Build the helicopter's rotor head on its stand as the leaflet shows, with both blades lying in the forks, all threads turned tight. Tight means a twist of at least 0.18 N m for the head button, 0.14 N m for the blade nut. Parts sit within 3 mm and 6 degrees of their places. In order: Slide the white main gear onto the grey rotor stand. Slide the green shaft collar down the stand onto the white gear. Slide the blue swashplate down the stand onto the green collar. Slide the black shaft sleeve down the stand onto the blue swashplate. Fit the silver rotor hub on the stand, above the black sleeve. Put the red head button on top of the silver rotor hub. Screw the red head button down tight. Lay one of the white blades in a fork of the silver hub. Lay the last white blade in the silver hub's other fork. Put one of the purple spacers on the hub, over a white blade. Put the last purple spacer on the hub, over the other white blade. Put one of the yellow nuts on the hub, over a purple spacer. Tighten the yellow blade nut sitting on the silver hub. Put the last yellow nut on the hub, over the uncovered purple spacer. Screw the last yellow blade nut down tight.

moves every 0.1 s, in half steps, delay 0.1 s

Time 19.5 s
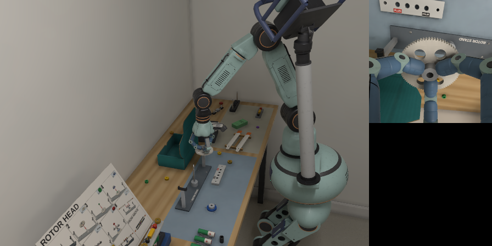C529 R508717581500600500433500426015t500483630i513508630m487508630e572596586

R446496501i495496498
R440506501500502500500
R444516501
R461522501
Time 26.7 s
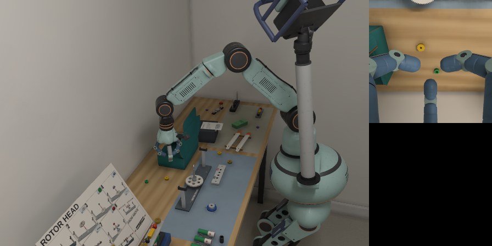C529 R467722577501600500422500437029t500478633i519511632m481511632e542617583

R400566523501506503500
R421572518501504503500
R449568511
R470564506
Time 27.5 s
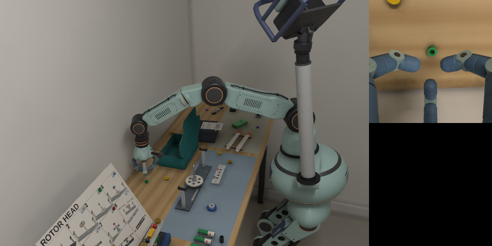C529 R441745583500600500420500441029t500478633i519511632m481511632e521650584

R500500500
hold
R500502500
R498510499
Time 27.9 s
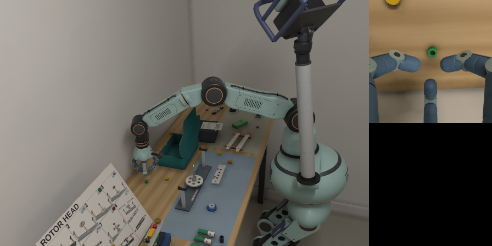C529 R441746583500600500419500441029t500478633i519511632m481511632e521650584

R498522499
R497538497
R496548499
R498548499
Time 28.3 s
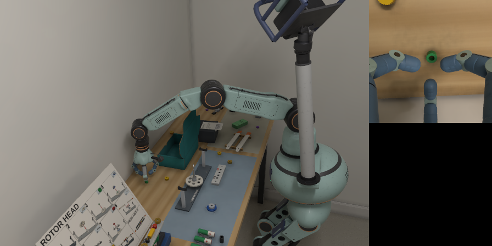C529 R441753582500600500419500441029t500478633i519511632m481511632e520655584

R500538500t500501500
R500526500t500503499i497498499m503498499
R500516500t500502500i498499500m502499500
Rt500502499i497498499m503498499
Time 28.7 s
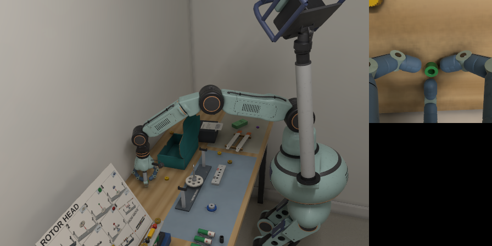C529 R440759582500600500419500441026t500479632i518510632m482510632e519659584

Rt500499500i500500501m500500501
Rt500501499i497499499m502499499
Rt500504498i494497497m505497497
Rt500507497i492495495m508495495
Ri493496496m507496496
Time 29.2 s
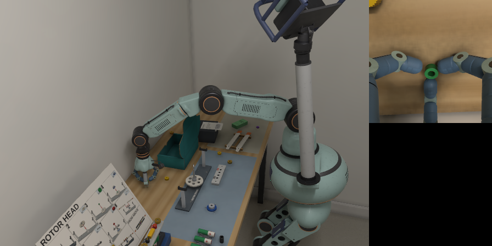C529 R440760582500600500419500441020t500481631i515509631m485509631e518659584

Rt500504499m506497498
Rt500504499i495497498
hold
R500498500t500504498m505497497
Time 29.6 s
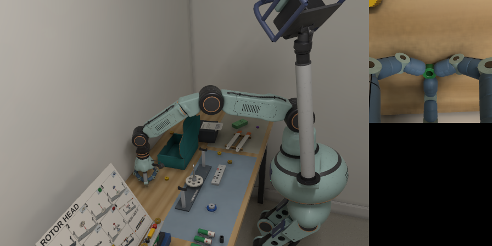C529 R440760582500600500419500441013t500484631i512507630m488507630e518659584

R500492500
R500480500
R507462494502498501500
R517446487
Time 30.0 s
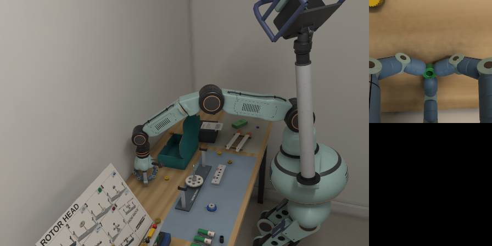C529 R440758582500600500419500441012t500485631i512507630m488507630e519658584

R535432475500494500500
R555424461498490499500
R576418451500488500500
R593416449501488498500
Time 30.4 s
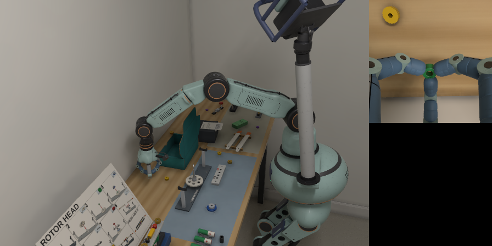C529 R450742576499600500422499437012t500485631i512507630m488507630e528634581

R611424460501488498500
R622438475501490498500
R627456491499494497500
R618472503499496497500
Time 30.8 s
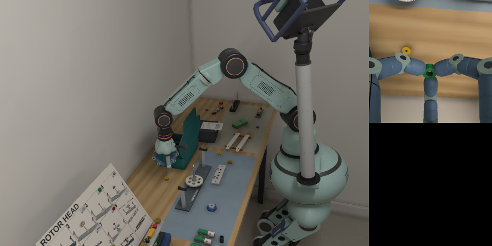C529 R471728569498600501427499431012t500485631i512507630m488507630e542616579

R597486508
R576498507501498498500
R549508505
R526512503
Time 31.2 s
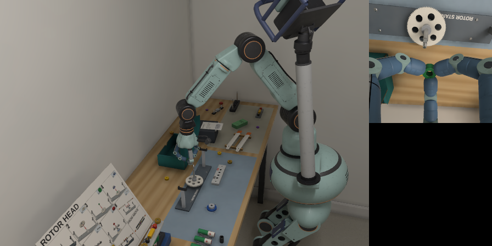C529 R493724570498600500429499430012t500485631i512507630m488507630e557604582

R510510502
hold
hold
hold
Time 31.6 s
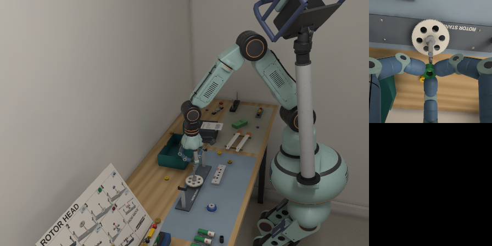C529 R496726570499600501429500429012t500485631i512507630m488507630e558603582

R500502500
R500506500
R501510498
R501510498
R500510500
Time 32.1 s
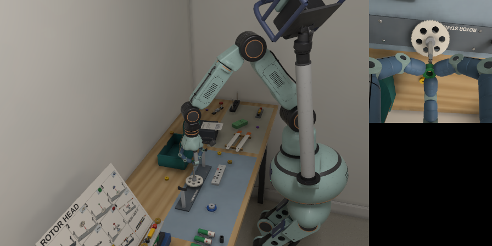C529 R496727570499600501429500429012t500485631i512507630m488507630e557604582

R500510500
R500510500
R500512500
R500512500
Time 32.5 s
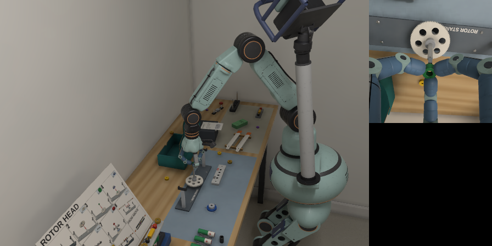C529 R496730570499600501429500429012t500485631i512507630m488507630e556605581

R500512500
R500510500
R500510500
R500512500i495498498m505496496
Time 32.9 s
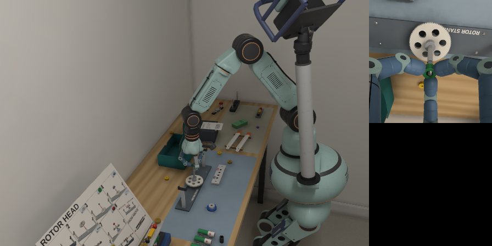C529 R496732570499600501429500429012t500485631i512507630m488507630e554606581

R500512500
R500510500
R500512500
R500510500
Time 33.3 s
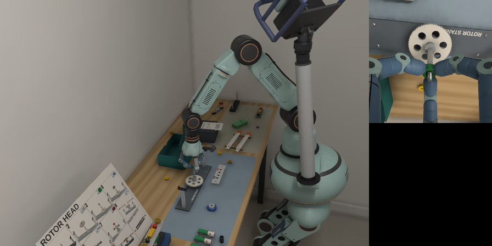C529 R496735570499600501429500429012t500485631i511507631m488507630e553607581

R500506500
hold
R500502500
hold
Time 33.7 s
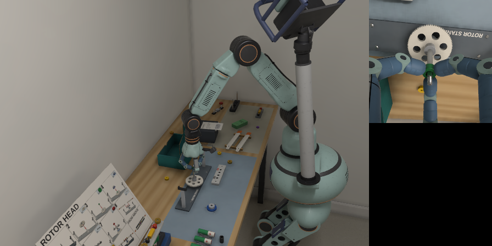C529 R496736570499600501429500429012t500485631i511507631m488507630e552607581

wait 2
R500508500
R500520500499500497500
R500534500
R499542502
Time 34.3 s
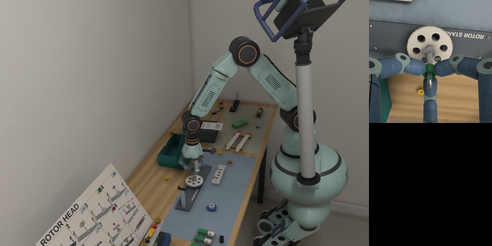C529 R496738570500600500429500429012t500485631i511507631m488507630e551609581

R499540502
R500534500
R500522500
R499514502
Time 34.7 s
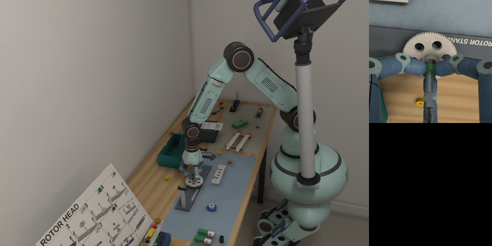C529 R496746570500600500429500429012t500485631i511507631m488507630e545613580

R499506502
Ri496497497
hold
hold
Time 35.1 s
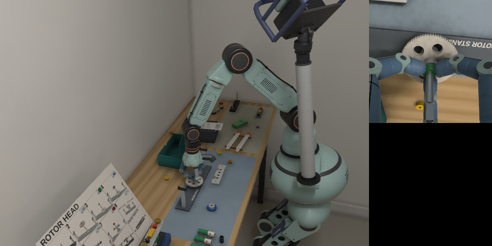C529 R496748570500600500429500429012t500485631i511507631m488507630e544614580

R500500500t500502499i497498498m503498498
R500496500t500500501i499500500m500499500
R500490500t500498500i502501500m498501500
R499482502t500496500i503502500m496502500
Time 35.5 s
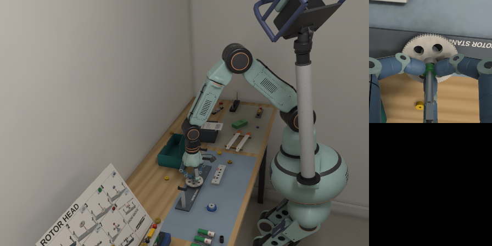C529 R496748570500600500429500429013t500484631i512507631m488507630e544614580

R499464502i503502500
R500444500500502500500m498501500
R501428498i503502501m498501501
R501420498500502500500t500499501m498501502
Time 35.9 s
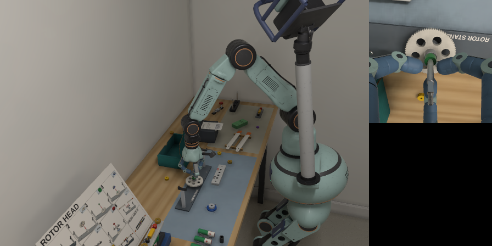C529 R496740570500600500429500430021t500480631i515509631m484509630e549610581

R505432493498500499500i502501501
R509452482498494499500t500494501i506503501m494504501
R520480458500484500500
R532506435501474498500t500495500
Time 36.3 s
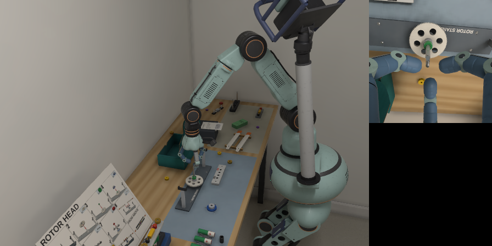C529 R497726568500600499430499429026t500478632i518511632m482510632e558603581

R541524417500466500500t500498500
R547536407500458500500
R548546405500456500500
R545552412498458499500
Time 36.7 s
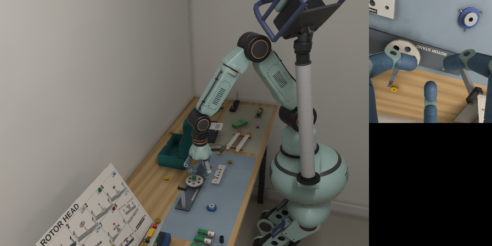C529 R506730551500600500449500414036t500474632i522513633m478513632e559603574

R534550431498466499500
R524548453498476499500
R513538475498486499500
R506526489498492499500
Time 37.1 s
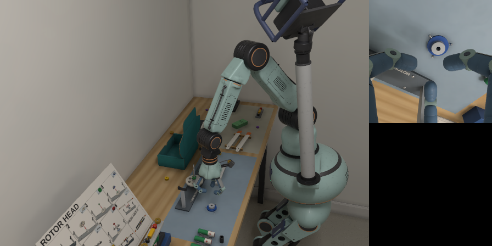C529 R513741536500600500473500404036t500473632i522513633m477513632e555608564

R501512498
R500504500
hold
hold
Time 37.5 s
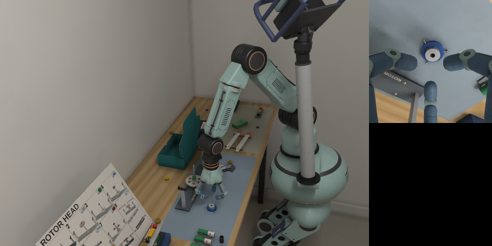C529 R514744534501600500477500403036t500473632i522513633m477513632e553610563

R496510499
R495522496501500503500
R493536495
R495548496
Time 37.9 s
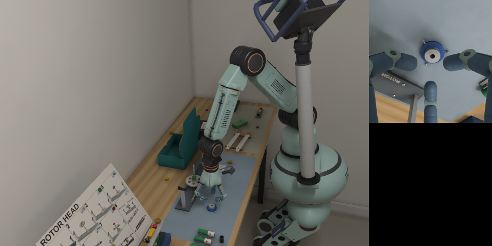C529 R514748534500600500477500403036t500473632i522513633m477513632e552611562

R496546499
R498540499t500501500
R500526500t500504499i497498498m503498499
R500516500t500503500i498499500m502499500
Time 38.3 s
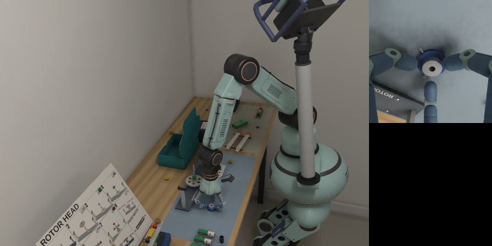C529 R513757534500600500477500403036t500474632i522513633m478513632e546617558

Rt500502500i497498499m503498499
Rt500504498i494497497m505497497
Rt500500499i499499500m501499500
Rt500502499i497498499m503498499
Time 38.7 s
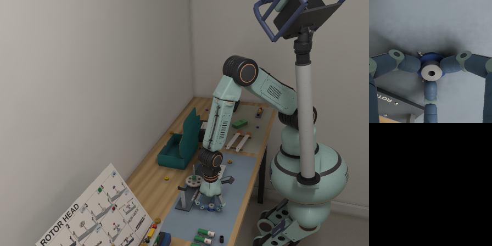C529 R513758534500600500476500403026t500478631i518510631m482511630e545619558

Rt500502502i498499502m502499502
Rt500503502
Rt500503501i502501501m498501501
Rt500501499i498499499m502499499
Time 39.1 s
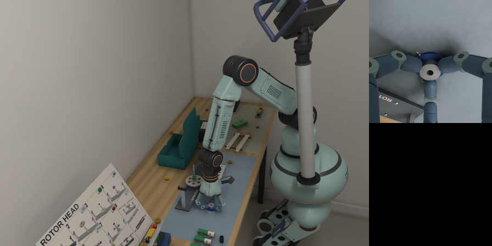C529 R513758534499600500476500403023t500480633i517510632m483510632e545619558

Rt500503497i494497496m506497496
Rt500504496i490495494m509495494
Ri492495495
Rt500504498m507496496
Ri493496496
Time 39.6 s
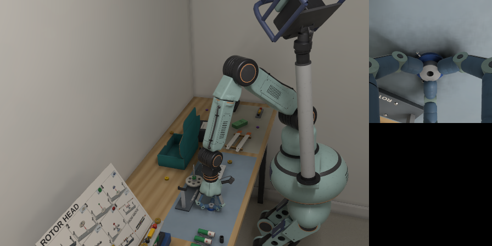C529 R513758534500600500476500403021t500481631i516509631m484509631e545619558

hold
hold
R500492500
R500482500500502500500
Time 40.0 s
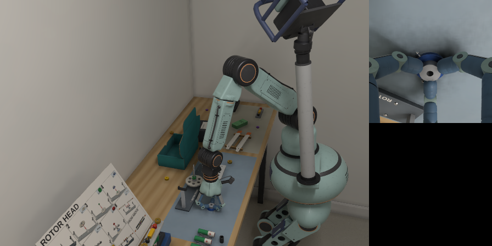C529 R513758534500600500477500403021t500481631i516509631m484509631e545619558

R500466500
R499452502500498500500
R494434511500492500500
R490420522500486500500
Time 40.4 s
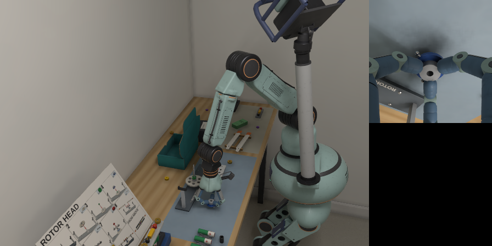C529 R513751534499600500476500403021t500481631i516509631m484509631e549614560

R482410542501480498500
R473412562501478498500
R463422584500476500500
R457440595500476500500
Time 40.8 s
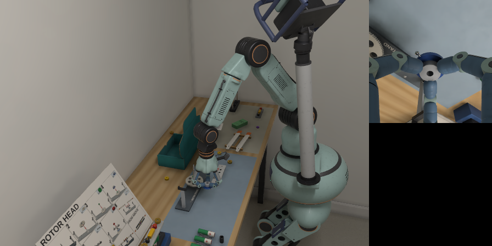C529 R509732543500600500490500401021t500481631i516509631m484509631e558604570

R457454595503482499500
R461468588503488499500
R467488571502492501500
R476506553
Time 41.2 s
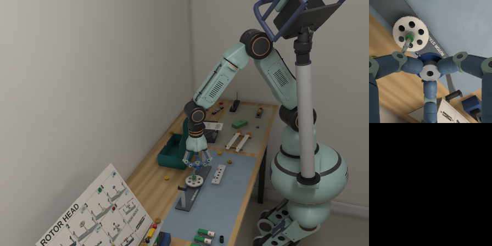C529 R500722563500600500504500400021t500481631i516509631m484509631e562601580

R487516529502498501500
R493516512500498500500
R499510504
hold
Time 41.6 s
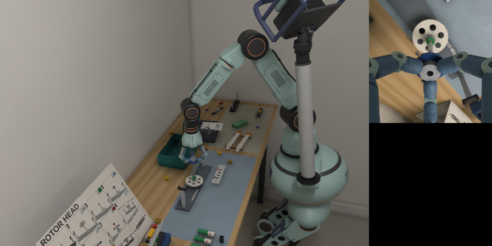C529 R496724570500600500506500400021t500481631i516509631m484509631e559602582

R500500500502500501500
hold
hold
hold
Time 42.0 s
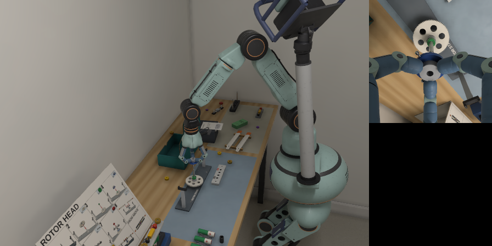C529 R496724571500600500506500400021t500481631i516509631m484509631e559603582

R501504498
R501508498i492497496m507498497
R501510498
R501510498
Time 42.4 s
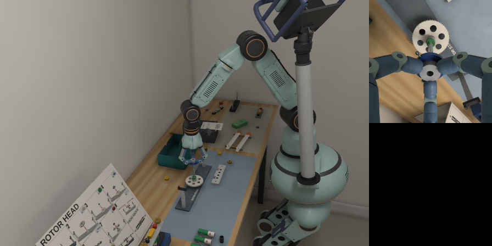C529 R496725570500600500506500400021t500481631i516509631m484509631e558603582

R501512498
R502512501
R502512501
R500510500
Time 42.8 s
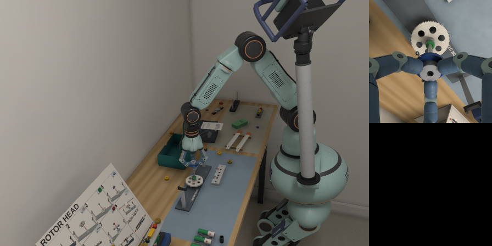C529 R497728570500600500506500400021t500481631i516509631m484510631e557604582

R500510500
R500512500
R500512500
R500510500
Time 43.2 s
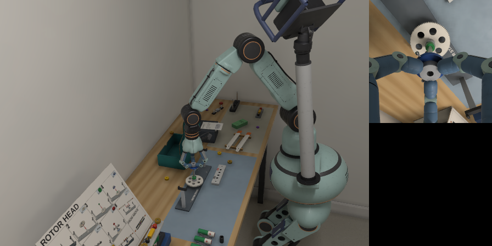C529 R496730570500600500506500400021t500481631i516509631m484510631e555605581

R500510500
R500512500
R500512500
R500510500
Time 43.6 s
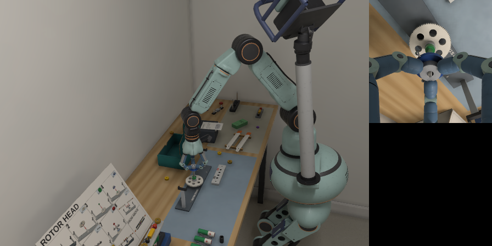C529 R496733570500600500506500400021t500481631i516509631m484510631e554606581

R500510500
R500512500
R500512500
R500512500
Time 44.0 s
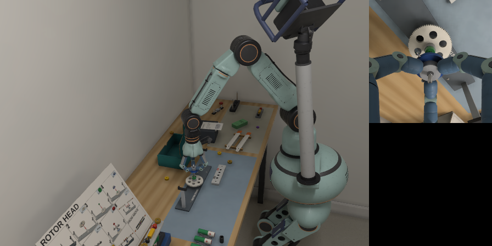C529 R496735570500600500506500400021t500481631i516509631m484510631e552607581

R500510500
R500510500
R500512500
R500512500
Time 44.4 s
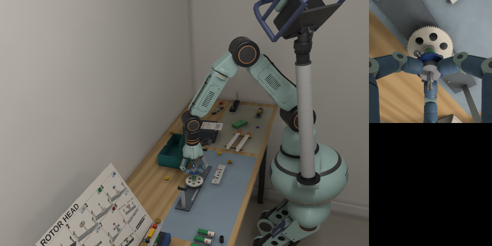C529 R496738570500600500506500400021t500481631i516509631m484510631e551608581

R500510500
R500510500
R500512500i492497495m507496496
R500512500
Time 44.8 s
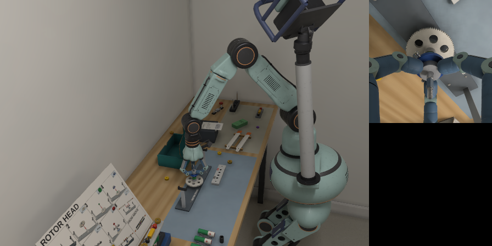C529 R496740570500600500506500400021t500481631i516509631m484510631e549610580

R500510500
R500510500
R500512500
R500510500
